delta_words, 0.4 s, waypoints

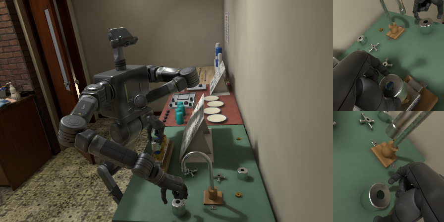R -37 674 741, 1 100 0, 98 -1 20, 46, tips 15 5 124, 15 88 125, 6 44 74, -10 40 66, -21 39 59. L -120 576 1054, -11 98 -16, -84 0 54, 27, tips 15 -18 124, 15 -75 125, 7 -45 63, -10 -42 56, -22 -42 51. Base. Camera 747, -4 36 93, 99 11 0

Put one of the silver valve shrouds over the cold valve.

R down 1 tipaway 0 open 1t500500500i500500500m500500500r500500499l500500500 L right 1 down 26 tipaway 0 close 15t501482497i502518496m500500500r500501501l500500500 B500500500
